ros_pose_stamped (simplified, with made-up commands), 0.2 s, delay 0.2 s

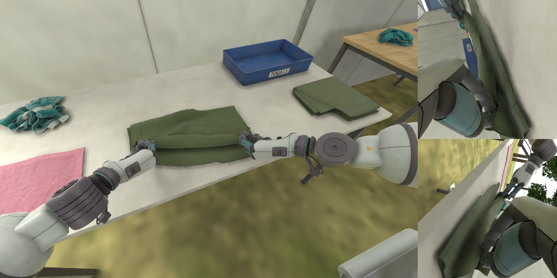R 533 -296 59, 91 1 -42, -2 100 0, 0, tips 21 51 152, 29 69 154, 6 67 153. L 621 80 56, 91 1 -42, -2 100 -1, 0, tips 21 -53 151, 31 -70 155, 7 -62 152. Base. Head -20 52. Camera 221 -26 536, 58 -21 -78, -34 -94 0
right_pose: {position: {x: 0.5334, y: -0.2958, z: 0.0592}, orientation: {x: -0.009, y: 0.843, z: 0.003, w: 0.538}}
right_gripper: {position: 0.0000}
right_thumb: {thumb_x: 0.0214, thumb_y: 0.0509, thumb_z: 0.1515}
right_index: {index_x: 0.0292, index_y: 0.0686, index_z: 0.1540}
right_middle: {middle_x: 0.0062, middle_y: 0.0667, middle_z: 0.1527}
left_pose: {position: {x: 0.6212, y: 0.0799, z: 0.0559}, orientation: {x: -0.009, y: 0.843, z: 0.001, w: 0.538}}
left_gripper: {position: 0.0000}
left_thumb: {thumb_x: 0.0211, thumb_y: -0.0528, thumb_z: 0.1514}
left_index: {index_x: 0.0310, index_y: -0.0702, index_z: 0.1550}
left_middle: {middle_x: 0.0066, middle_y: -0.0622, middle_z: 0.1517}
base: {forward: 0.0000, left: 0.0000, turn_left: 0.000}
head: {pan: -0.350, tilt: 0.901}

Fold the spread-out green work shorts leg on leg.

right_pose: {position: {x: 0.5333, y: -0.2959, z: 0.0592}, orientation: {x: -0.009, y: 0.843, z: 0.003, w: 0.538}}
right_gripper: {position: 0.0140}
right_thumb: {thumb_x: 0.0213, thumb_y: 0.0397, thumb_z: 0.1539}
right_index: {index_x: 0.0295, index_y: 0.0748, index_z: 0.1547}
right_middle: {middle_x: 0.0061, middle_y: 0.0749, middle_z: 0.1549}
left_pose: {position: {x: 0.6211, y: 0.0799, z: 0.0563}, orientation: {x: -0.009, y: 0.843, z: 0.001, w: 0.538}}
left_gripper: {position: 0.0141}
left_thumb: {thumb_x: 0.0219, thumb_y: -0.0385, thumb_z: 0.1538}
left_index: {index_x: 0.0294, index_y: -0.0748, index_z: 0.1547}
left_middle: {middle_x: 0.0059, middle_y: -0.0739, middle_z: 0.1551}
